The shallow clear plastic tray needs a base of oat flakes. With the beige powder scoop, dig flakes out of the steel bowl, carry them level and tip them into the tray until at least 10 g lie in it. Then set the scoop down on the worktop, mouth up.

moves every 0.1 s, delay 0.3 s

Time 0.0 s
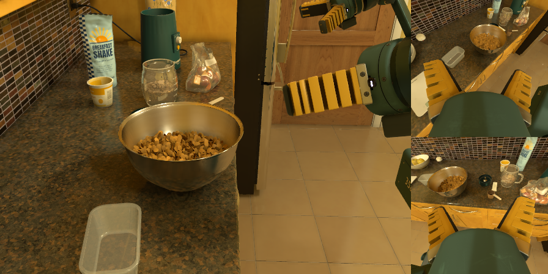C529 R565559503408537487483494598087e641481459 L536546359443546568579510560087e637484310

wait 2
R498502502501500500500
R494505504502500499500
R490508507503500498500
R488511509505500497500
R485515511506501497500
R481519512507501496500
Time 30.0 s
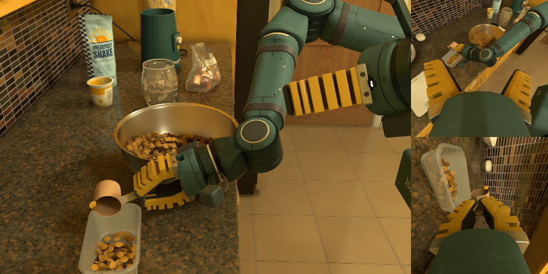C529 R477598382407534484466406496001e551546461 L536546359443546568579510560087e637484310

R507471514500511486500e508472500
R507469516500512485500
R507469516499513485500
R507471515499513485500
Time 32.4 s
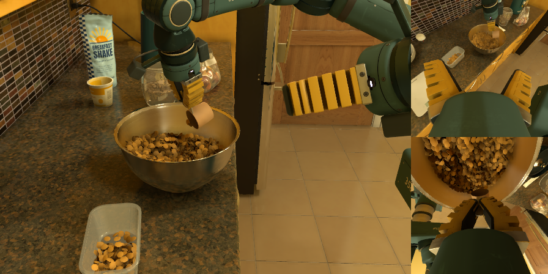C529 R493582439515595528443485581001e559534469 L536546359443546568579510560087e637484310

hold
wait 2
R498510500
R496521499
R494530498498499503500
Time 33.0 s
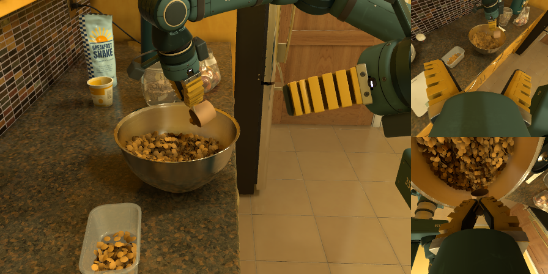C529 R493582441518594528444487582001e559534468 L536546359443546568579510560087e637484310

R494532498496499506500
R495528498494500509500
R496522498493500511500
R495516497493500512500
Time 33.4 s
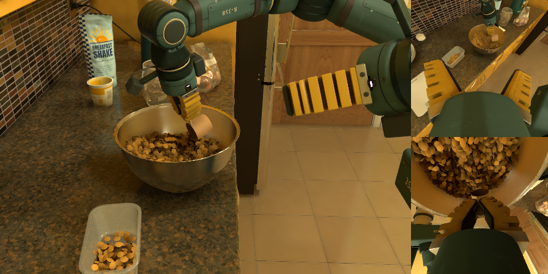C529 R491593440514596525444487582001e557538470 L536546359443546568579510560087e637484310

R495512496493500511500
R494509496492500511500
R494507496492500511500
R493506496493500512500
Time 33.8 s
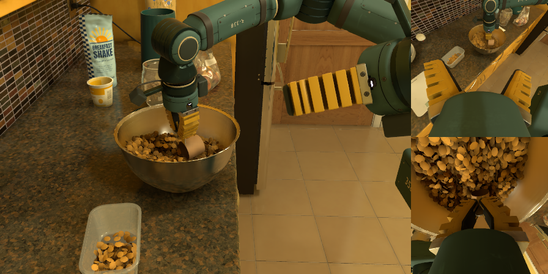C529 R489600439500599517446486583001e559540475 L536546359443546568579510560087e637484310

R493505496493500512500
R493504496492500512500
R493504496491500513500
R493503496491500514500e511506518
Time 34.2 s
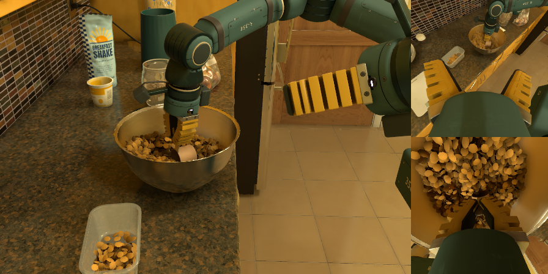C529 R486603437482598505448486585001e563540482 L536546359443546568579510560087e637484310

R494502496491500515500
R494501496490500515500
R494500497490500516500
R495499498490500516500
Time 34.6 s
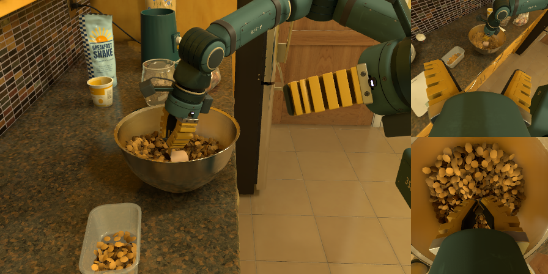C529 R484604436465594495451486586001e566542487 L536546359443546568579510560087e637484310

R496497498489500517500
R497495498489500517500e514511518
R498494498490500517500e514517519
R499492498491501517500e512523518
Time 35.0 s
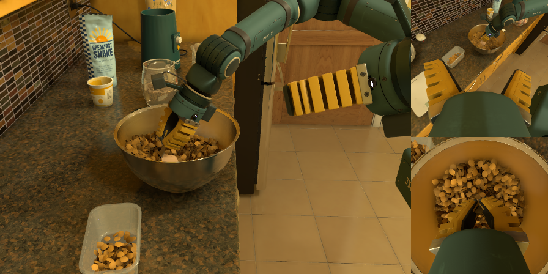C529 R482603435442579481454489588001e573544496 L536546359443546568579510560087e637484310

R500488498491502517500
R501484498492503518500
R501482498493504518500
R502481498493506517500
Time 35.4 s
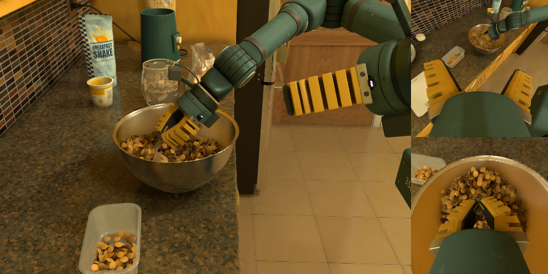C529 R482600434427562472458490590001e577549502 L536546359443546568579510560087e637484310

R502482497493508517500
R502484496494509517500
R501485495494509516500
R500487495493509515500
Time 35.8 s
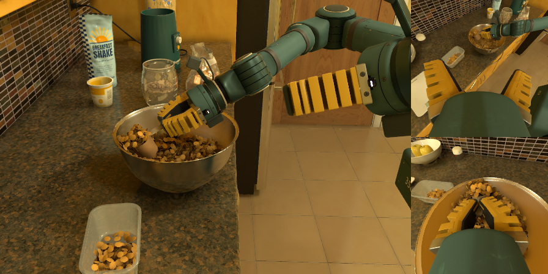C529 R483593433412539472466491594001e582565508 L536546359443546568579510560087e637484310

R499489494493510515500
R498490491493509515500
R497491486494508513500
R496493475496504508500
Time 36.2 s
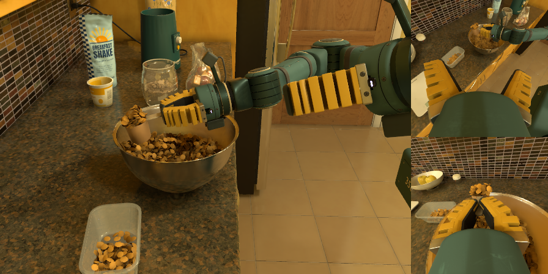C529 R483585430402512484483496598001e582590505 L536546359443546568579510560087e637484310

R496495463498500504500
R495498456499497502500
R495499452500495501500
R495499452501495500500
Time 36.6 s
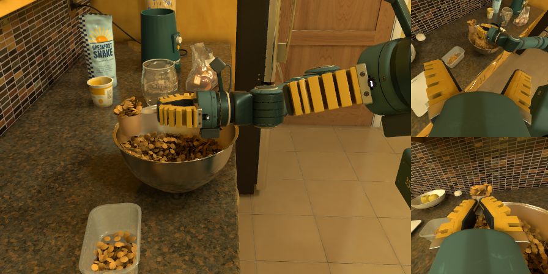C529 R482582420401498490490501599001e575601495 L536546359443546568579510560087e637484310

R496500453501495500500
R496504454500495500500e481504469
R496509458500495500500e486508472
R496522470500495500500
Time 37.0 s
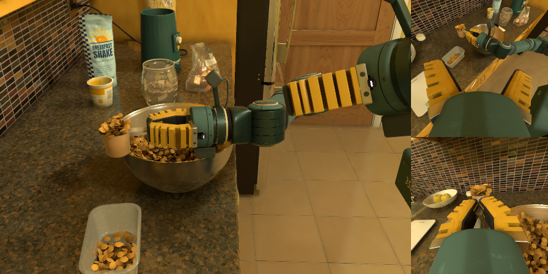C529 R480582402401497484484500599001e567601485 L536546359443546568579510560087e637484310

R497535480500495500500e500512490
R499535489500496500500e501505498
R499526494500497500500e502503500
R500514497
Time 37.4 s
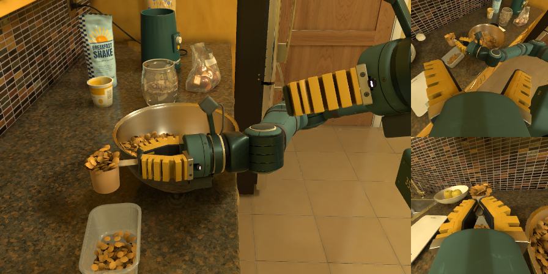C529 R478589386403497477477500597001e561604473 L536546359443546568579510560087e637484310

hold
hold
hold
hold
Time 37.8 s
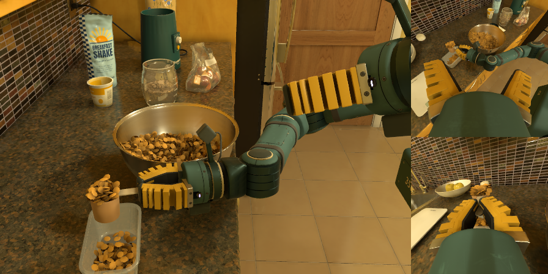C529 R478598384404497473473500596001e562606472 L536546359443546568579510560087e637484310

hold
hold
R499500501507499496500
R499500501514498493500
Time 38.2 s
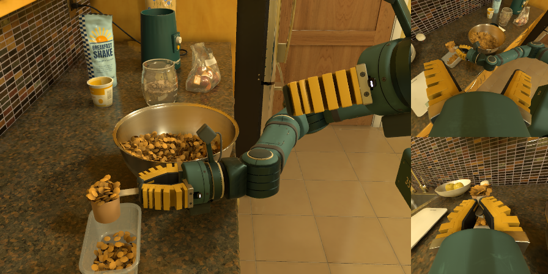C529 R478598384404497473473500596001e562607473 L536546359443546568579510560087e637484310

R499499501517497492500
R499499500517498492500
R499500500517498492500
R499500499517498492500
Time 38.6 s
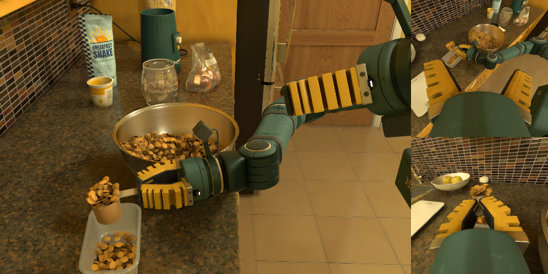C529 R477598384404507472471489595001e560600474 L536546359443546568579510560087e637484310

R498500499516498491500
R498499498518497492500
R499500499525493499500
R500499500533489507500
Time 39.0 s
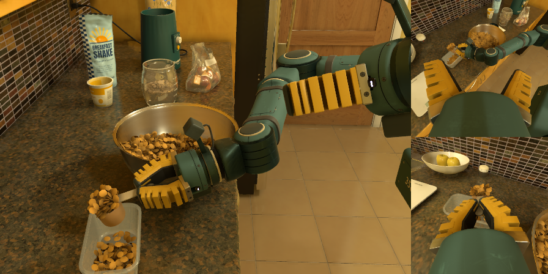C529 R477598384407525473466469589001e556584475 L536546359443546568579510560087e637484310

R500499501538486511500
R500500500542484512500e499458489
R500500500545483512500
R500500500546483512500
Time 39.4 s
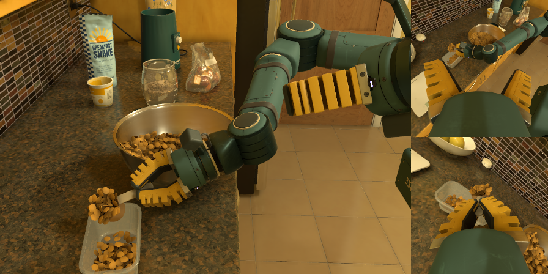C529 R477598384409533474458430558001e553562472 L536546359443546568579510560087e637484310

R500499500546484512500
R500500500546484513500e503464477
R500500500547483513500
R500500500546483512500
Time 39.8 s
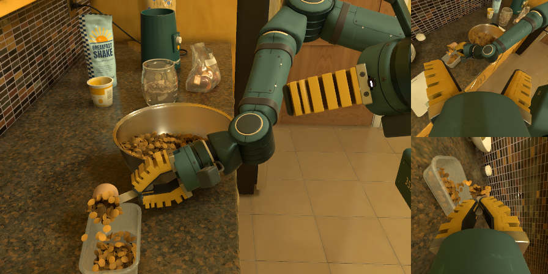C529 R477598384409533474466406499001e553547467 L536546359443546568579510560087e637484310

R500499499546483512500
R500499499545484512500
R500500500536487510500
R500500501527490507500e504489487
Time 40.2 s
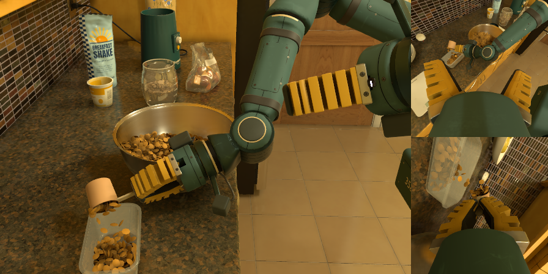C529 R476598384409533474493427432001e555532456 L536546359443546568579510560087e637484310

R500500501517494505500
R501500500509497503500
hold
R500500500499500499500
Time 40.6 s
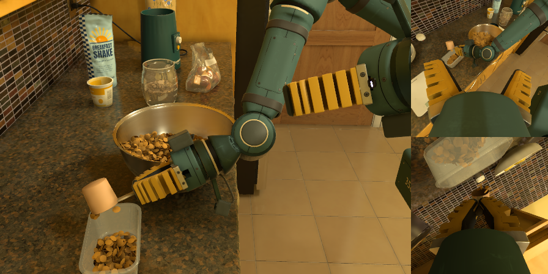C529 R476598384409533474516471406001e557524446 L536546359443546568579510560087e637484310

R499500500486505496500
R500500500472510492500
R500501500461514489500
R500501500454517487500
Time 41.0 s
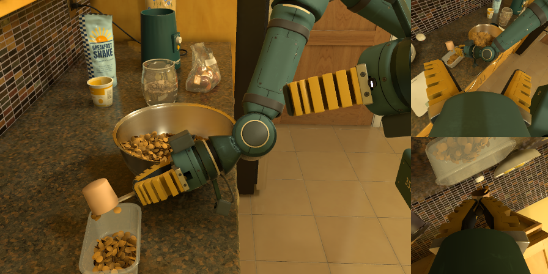C529 R477598384409534474516471406001e557523445 L536546359443546568579510560087e637484310

R500500500452518487500
R500500500451518487500e494534529
R500500500452518487500
R500500501452518487500
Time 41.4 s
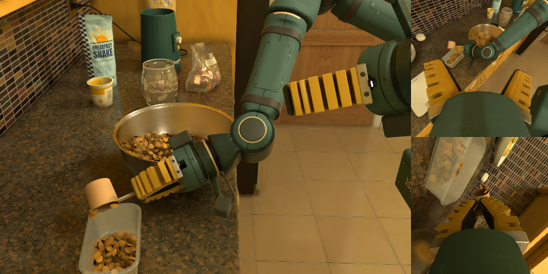C529 R477598384410534474488422439001e555530454 L536546359443546568579510560087e637484310

R500500500454517488500e497544523
R500500500460515490500
R499500500474509493500
hold
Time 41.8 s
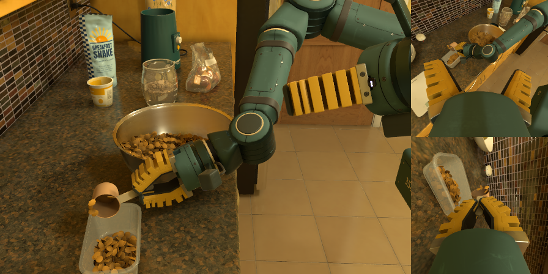C529 R477598384409534475463408510001e553545465 L536546359443546568579510560087e637484310

hold
hold
hold
hold
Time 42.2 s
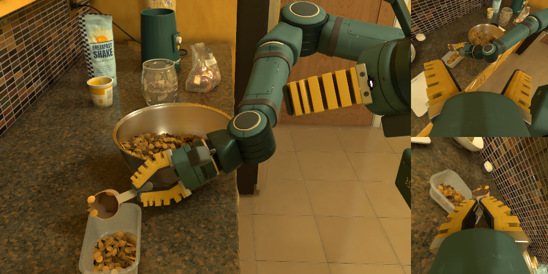C529 R476598384409534474458419542001e553557470 L536546359443546568579510560087e637484310

hold
R502491505498502500500
R504481511496504500500
R506469518494506500500
R507461523492507500500
R508462528491508500500
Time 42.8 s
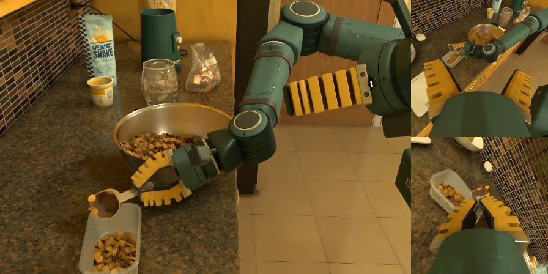C529 R477595385409533475459420544001e554554472 L536546359443546568579510560087e637484310

R509469532490508501500
R511481540490509501500e521495530
R512493546491509500500e524502534
R513499549491508500500e527504535
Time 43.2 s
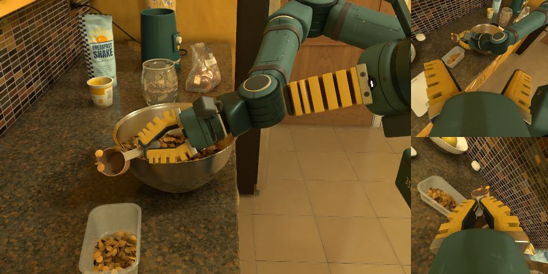C529 R480582394407531480463425555001e559547479 L536546359443546568579510560087e637484310

R513501550491508500500e529507535
R513500549491508500500e530506532
R513500550491509500500
R513500550491509501500
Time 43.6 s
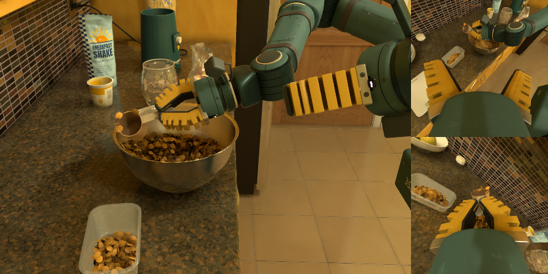C529 R485577413405528488471434569001e569547493 L536546359443546568579510560087e637484310

R512501549491508501500
R512501550490508500500
R513500550490509500500e537508523
R513500548491508500500e536507519
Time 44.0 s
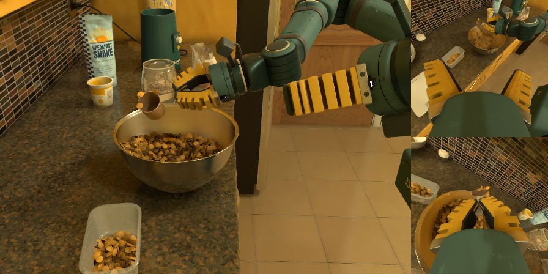C529 R491577437404527497482445582001e587549509 L536546359443546568579510560087e637484310

R512500549491508500500e537508518
R512499550491508500500e537506515
R512499549491509501500e536505513
R512500549491509501500e536504511
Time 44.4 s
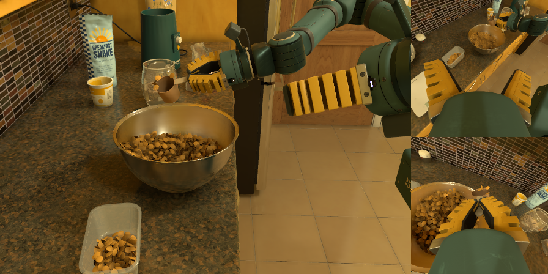C529 R496577455404527504491457590001e599551516 L536546359443546568579510560087e637484310

R512500549491508500500e534503508
R512501548491508500500e533504507
R511503547491508500500e528507505
R509516540491508500500e521519505
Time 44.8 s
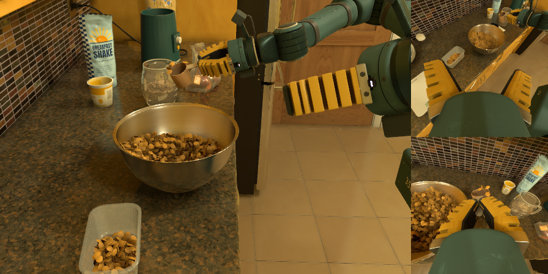C529 R501577477405528512503469595001e615553522 L536546359443546568579510560087e637484310

R507529531491509500500e514530505
R505541526491509500500e509540504
R504544521491508501500e508542502
R504546518492507500500e505543499
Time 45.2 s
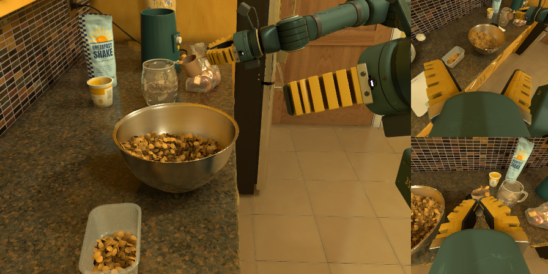C529 R506579496407530519514483597001e627557524 L536545359443546568579510560087e637484310

R504544516493507500500e507541498
R502539510496504500500
R501533504498502499500
R502526500499501497500
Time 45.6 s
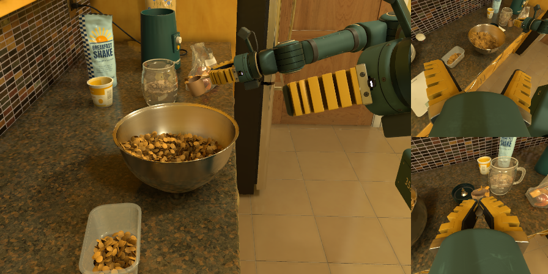C529 R508598506409533526526496596001e631575525 L536546359443546568579510560087e637484310

R504519499498500496500
R505513499498500495500
R505510499498500493500
R505510498497500491500
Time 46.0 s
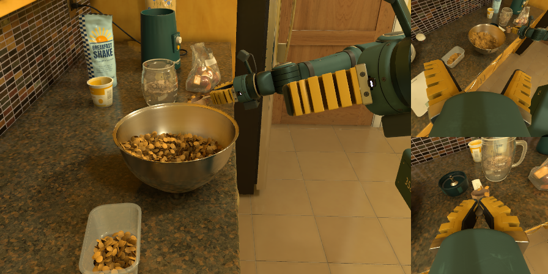C529 R509613509411536528530500595001e632586524 L536546359443546568579510560087e637484310

R504510498497500491500
R504511499497500490500
R504511499496500489500
R504511499496500490500
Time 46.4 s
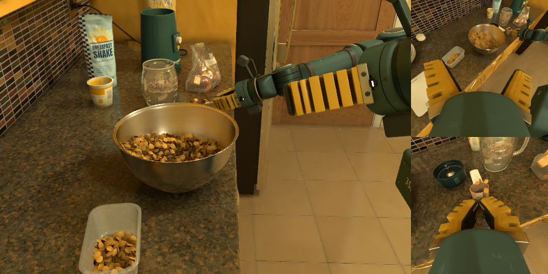C529 R511617508415544527530500595001e631581525 L536546359443546568579510560087e637484310

R503510499497500491500
R501506500
hold
hold
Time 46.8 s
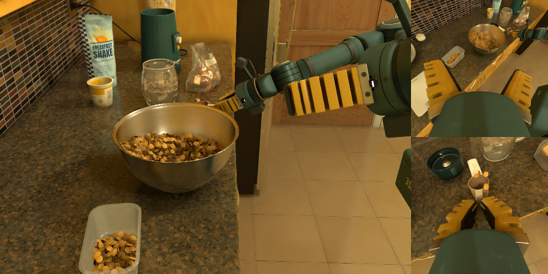C529 R513619508419553526530500595005e630577525 L536546358443546568579510560087e637484310

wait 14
R499503501499500498539
hold
hold
hold
hold
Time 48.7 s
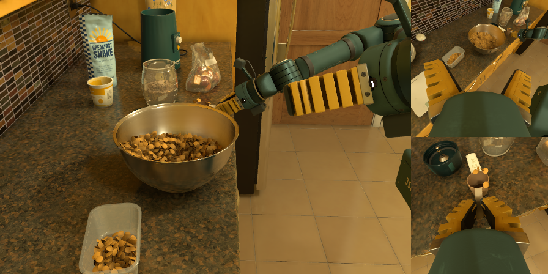C529 R513620508421556525530500595005e629574525 L536546359443546568579510560087e637484310

hold
R501499499
R502496498
R504492498
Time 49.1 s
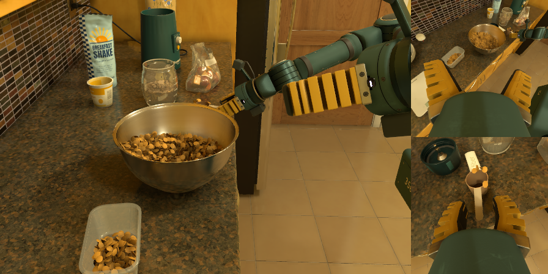C529 R513621508422557525530500595046e628574525 L536546359443546568579510560087e637484310

R507484498
R511477497
R515472495
R519470494
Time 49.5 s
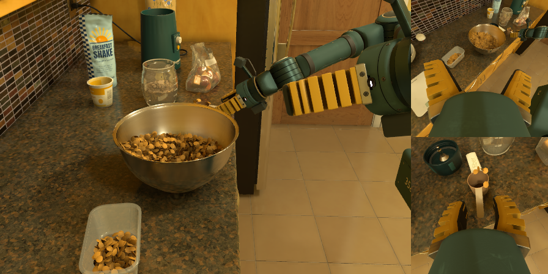C529 R515617507422557525530500595046e630571525 L536546359443546568579510560087e637484310

R523467493e522473498
R524467492
R520473494
R513482496
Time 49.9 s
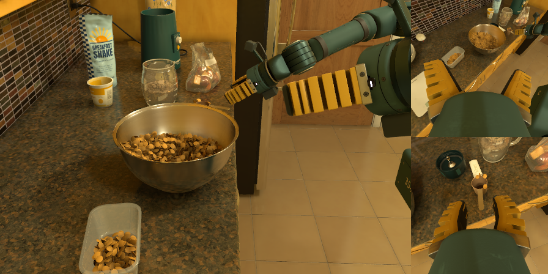C529 R522606505422557525530500595046e635562525 L536546359443546568579510560087e637484310

R506491498
R502496499
hold
hold
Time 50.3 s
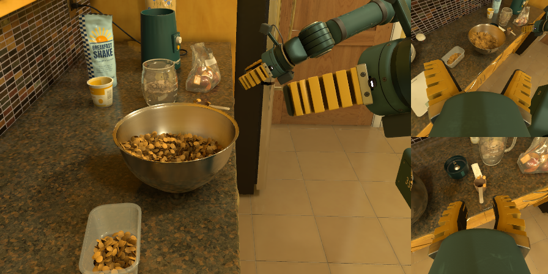C529 R529596503422557525530500595046e643552524 L536546359443546568579510560087e637484310

hold
hold
hold
hold
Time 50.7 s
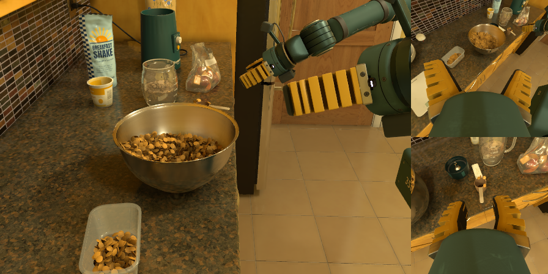C529 R530595502422557525530500595046e644551523 L536546359443546568579510560087e637484310

hold
hold
hold
hold
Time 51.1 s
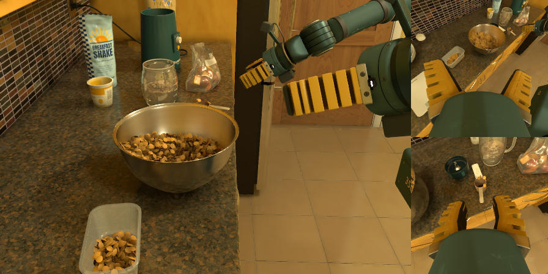C529 R530595502422557525530500595046e644551523 L536546359443546568579510560087e637484310

done
